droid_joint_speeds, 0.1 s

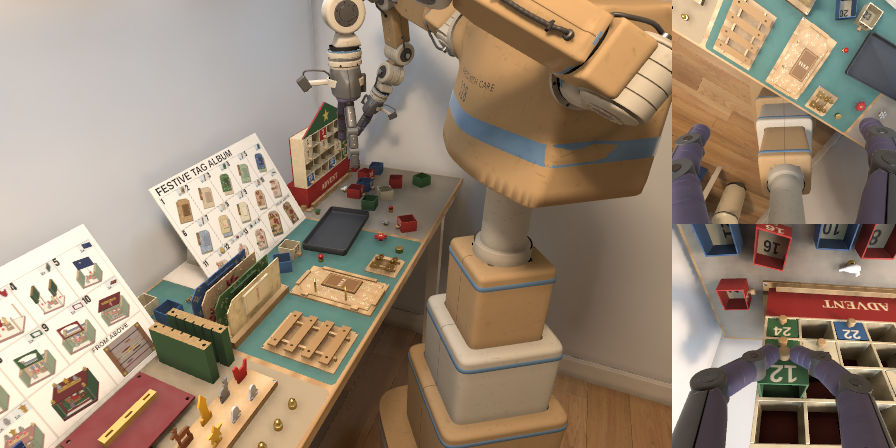R joints -44 123 -63 104 39 -14 52, 208 -687 179, 42 -27 -87, 55 84 1, 7, tips 0 -12 146, 0 12 147. L joints 123 -13 -100 76 -80 35 -91, 347 -11 380, 0 0 -100, 0 -100 0, 126, tips 0 75 146, 0 -74 147. Torso joints 624. Base. Camera 473 807 679, -10 -86 -49, -99 14 -5

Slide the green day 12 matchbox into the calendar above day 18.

[-0.06, -0.03, 0.32, -0.33, -0.31, 0.19, 0.23, 1.00, 0.000, 0.000, 0.000, 0.000, 0.000, 0.000, 0.00, 0.00, 0.00, -0.01, 0.00, 0.00, 0.00, 0.00, 0.000, 0.000, 0.000, 0.000, 0.000, 0.000, 0.000, 0.000, 0.000, 0.00]
